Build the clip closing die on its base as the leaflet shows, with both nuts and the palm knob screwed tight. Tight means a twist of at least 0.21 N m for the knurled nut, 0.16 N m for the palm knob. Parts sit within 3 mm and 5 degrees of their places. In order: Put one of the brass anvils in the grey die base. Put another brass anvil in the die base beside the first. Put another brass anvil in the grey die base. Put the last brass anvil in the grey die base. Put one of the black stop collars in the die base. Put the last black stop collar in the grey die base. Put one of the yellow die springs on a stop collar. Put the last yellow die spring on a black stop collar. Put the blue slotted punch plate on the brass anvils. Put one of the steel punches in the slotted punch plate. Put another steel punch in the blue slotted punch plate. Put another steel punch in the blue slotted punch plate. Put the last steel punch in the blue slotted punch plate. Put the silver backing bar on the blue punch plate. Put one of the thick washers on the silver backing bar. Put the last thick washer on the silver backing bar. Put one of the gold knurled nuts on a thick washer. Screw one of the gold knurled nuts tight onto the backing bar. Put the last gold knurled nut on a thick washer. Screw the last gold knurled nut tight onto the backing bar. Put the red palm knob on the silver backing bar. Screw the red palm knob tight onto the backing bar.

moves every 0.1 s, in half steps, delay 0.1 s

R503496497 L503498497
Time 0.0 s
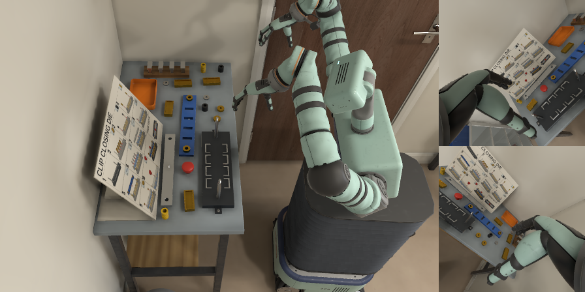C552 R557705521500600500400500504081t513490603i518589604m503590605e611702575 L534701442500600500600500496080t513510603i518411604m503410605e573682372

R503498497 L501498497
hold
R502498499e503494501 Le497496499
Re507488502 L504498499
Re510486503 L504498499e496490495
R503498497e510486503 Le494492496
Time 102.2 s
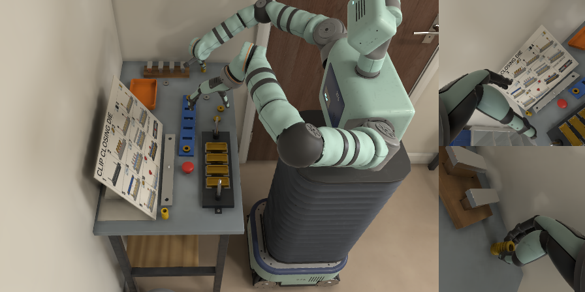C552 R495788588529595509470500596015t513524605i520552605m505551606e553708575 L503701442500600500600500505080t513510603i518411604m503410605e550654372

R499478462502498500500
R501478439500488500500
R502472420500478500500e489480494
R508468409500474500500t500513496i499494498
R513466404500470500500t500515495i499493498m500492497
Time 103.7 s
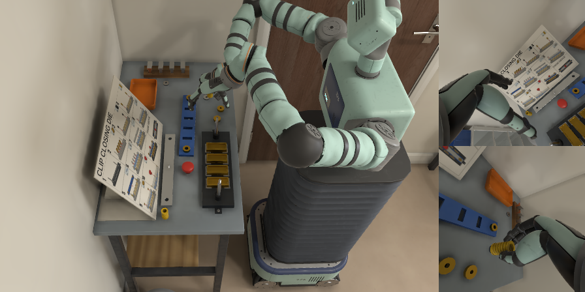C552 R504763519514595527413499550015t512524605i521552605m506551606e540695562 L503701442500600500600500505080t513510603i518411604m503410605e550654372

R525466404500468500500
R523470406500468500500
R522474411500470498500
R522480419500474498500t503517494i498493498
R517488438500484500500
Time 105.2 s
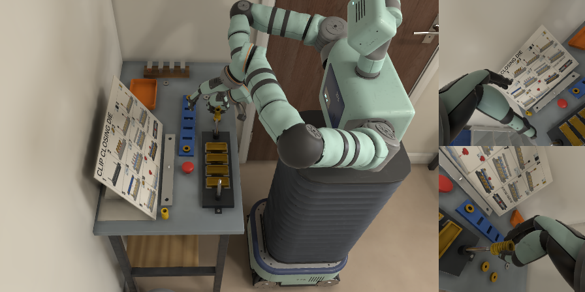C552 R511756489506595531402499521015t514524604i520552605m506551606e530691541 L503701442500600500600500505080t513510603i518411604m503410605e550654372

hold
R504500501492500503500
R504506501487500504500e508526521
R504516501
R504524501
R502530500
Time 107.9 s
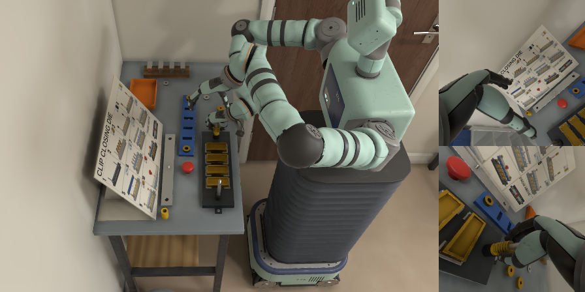C552 R511779489504597525402498521026t513519604i520558605m506558606e532711543 L503701442500600500600500505080t513510603i518411604m503410605e550654372

Rm500504499
hold
hold
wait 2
R503478495t500498500i499502500m500501500
R502462489
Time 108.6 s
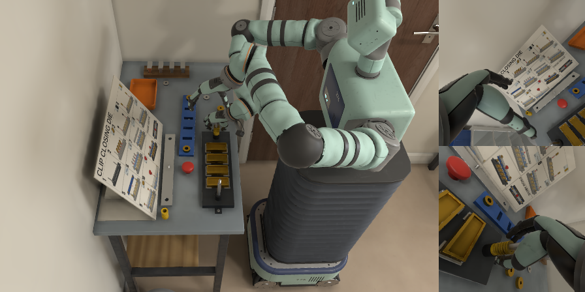C552 R511777488504597525402498521036t513515604i520563605m506564605e532710543 L503701442500600500600500505080t513510603i518411604m503410605e550654372

R498462488
R495470485i500501500
R487478472498502500500
R474488458496502501500e492510469
R461494442492504501500
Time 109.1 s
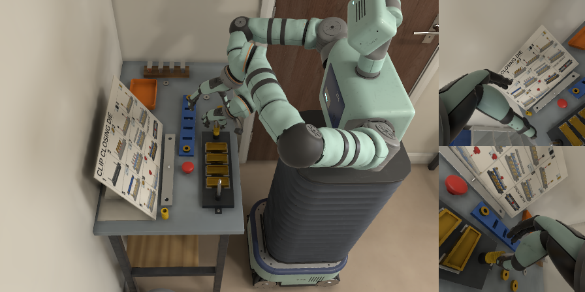C552 R507771481504597523403498522038t513514604i520565605m506565605e530707538 L503701442500600500600500505080t513510603i518411604m503410605e550654372

R452494427488506502500
R447494420485506505500
R444498417485506505500
R444500415485506505500
R446500416485506507500
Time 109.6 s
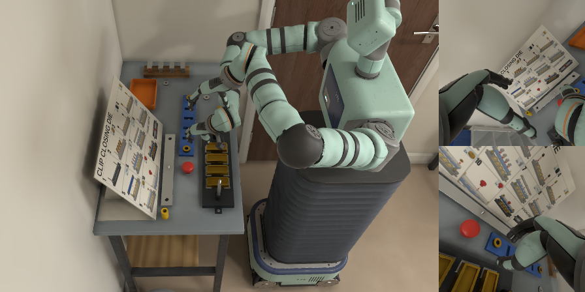C552 R492771460503599512404500529038t513514604i520565605m506565605e528711520 L503701442500600500600500505080t513510603i518411604m503410605e550654372

R449498424485506507500
R455498431487506506500
R468496447489504504500
R479496463491502504500
R489496482
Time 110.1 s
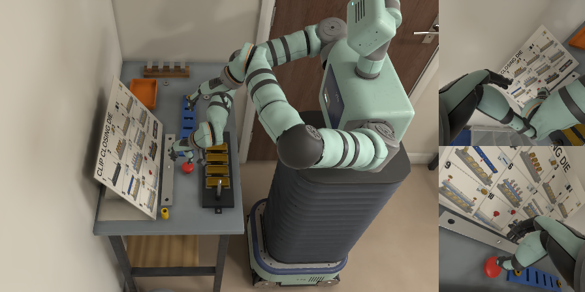C552 R481771443501600502406500533038t513514604i520565605m506565605e530713503 L503701441500600500600500505080t513510603i518411604m503410605e550654372

hold
R502496502498500502500
hold
hold
L502496502
R502496502e498502498 Le498506500
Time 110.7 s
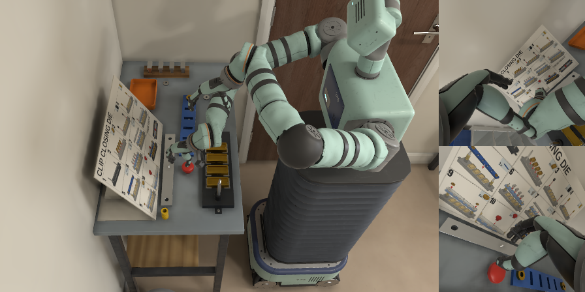C552 R480771442500600501406499534038t513514604i520565605m506565605e531713502 L503701442500600500600500505080t513510603i518411604m503410605e550654372

Re494506501 Le498510500
Re491510504 L502496502e500512500
R502494502e489514504 L502494502e500514500
Re487516504 Le498518500
Re485516505 Le498520502
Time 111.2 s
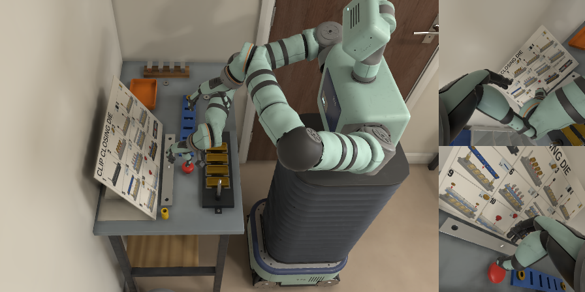C552 R480771442499600501406499534038t513514604i520565605m506565605e528716504 L503701442500600500600500506080t513510603i518411604m503410605e550657372

R502494502e483520505 Le498522502
Re481522506 Le498524502
Re481522506 Le498526502
Re480522504 Le496526503
Re480522504 L504494501e497526505
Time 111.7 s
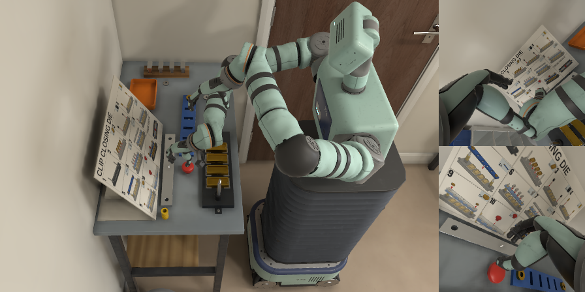C552 R480771442499600500406499534038t513514604i520565605m506565605e523722506 L503701442500600500600500505080t513510603i518411604m503410605e550663372

Re480522504 Le497528505
Re480522502 Le495530505
Re480522502 Le495530505
Re480520502 Le493530507
Re480520500 Le493530507
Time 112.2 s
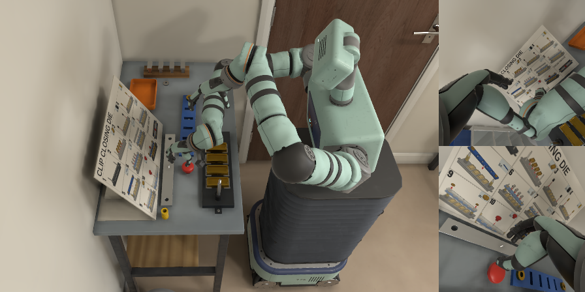C552 R480771442499600500406499533038t513514604i520565605m506565605e517727508 L503700441500600500600500505080t513510603i518411604m503410605e550670373

Re480518500 Le493530507
R502498502e480518500 L502498502e491532508
Re484516499 Le491530508
Re487514498 L503498504e493524507
Re489512498 Le493518507
